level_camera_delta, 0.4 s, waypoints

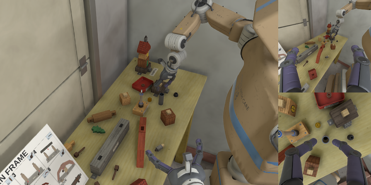R 141 918 1125, -20 95 24, 82 2 57, 37, tips 0 -27 146, 0 27 147. L 117 646 516, -17 22 96, 97 -12 20, 126, tips 0 75 146, 0 -74 147. Base. Camera 1035, 2 65 76, 100 -3 0

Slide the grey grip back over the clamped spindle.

R503547502472501477500t500500500i500500500 L501500500500500500500
